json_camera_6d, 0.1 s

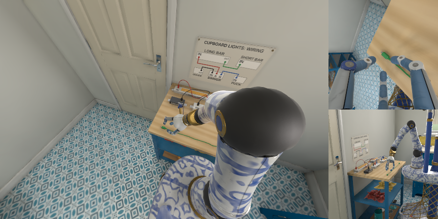R 26 99 674, -58 29 76, 73 60 33, 40, tips 0 -28 146, 24 14 147, -24 14 147. Base. Camera 661, 0 -60 -80
{"arm": {"position": [0.026, 0.099, 0.674], "rotation": [0.366, -0.743, 0.561, 0.727, 0.604, 0.326], "gripper": 0.040, "thumb": [0.000, -0.028, 0.146], "index": [0.024, 0.014, 0.147], "middle": [-0.024, 0.014, 0.147]}, "base": [0.000, 0.000, 0.000]}

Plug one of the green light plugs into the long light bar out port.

{"arm": {"position": [0.019, 0.099, 0.680], "rotation": [0.366, -0.745, 0.558, 0.719, 0.607, 0.338], "gripper": 0.030, "thumb": [0.000, -0.023, 0.146], "index": [0.020, 0.011, 0.147], "middle": [-0.019, 0.011, 0.147]}, "base": [0.000, 0.000, 0.000]}
